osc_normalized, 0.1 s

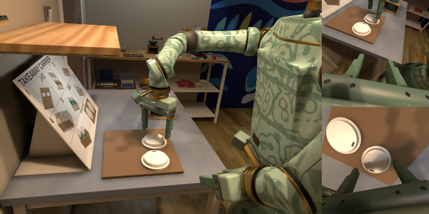R 492 2 63, -1 1 -100, 84 -55 -1, 83. L 342 243 88, 33 -75 -57, -91 -41 1, 55. Base. Camera 482 664 437, 0 -92 -40, -100 -3 8

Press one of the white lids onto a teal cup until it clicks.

[0.000, 0.000, 0.000, 0.000, 0.000, 0.000, -0.51, 0.000, 0.000, 0.000, 0.000, 0.000, 0.000, 0.00, 0.000, 0.000, 0.000]
